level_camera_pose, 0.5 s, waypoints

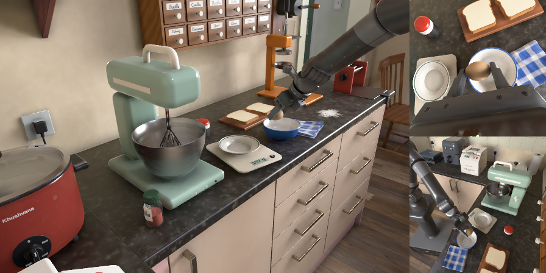R 239 408 1031, -39 78 49, 78 0 62, 55. Camera 510, -2 43 90, 100 4 0
R560602508461578549578500562055

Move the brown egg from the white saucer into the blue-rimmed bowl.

R566602512462578549578500562053
